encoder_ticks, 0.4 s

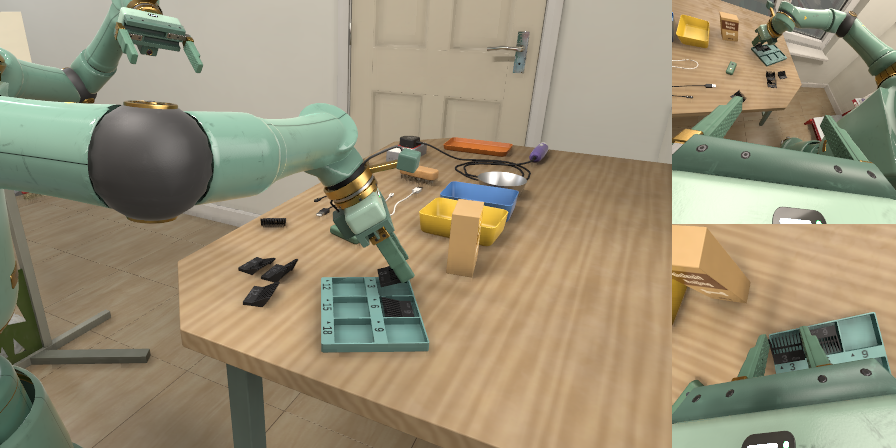R joints 104 44 -97 90 -147 84 52, 682 -296 49, 49 -20 -85, -38 -93 0, 44. L joints 69 59 -20 124 -89 90 -34, 445 167 290, 13 -85 -51, -95 -26 20, 110. Torso joints 186. Camera 338 -851 383, 37 84 -39, 92 -40 1
3229,2552,941,3074,371,3008,2636,44,2836,2716,1825,3453,1041,3074,1666,110,186

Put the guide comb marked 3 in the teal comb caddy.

3201,2548,941,3065,360,2983,2649,59,2836,2716,1825,3453,1041,3074,1666,110,186
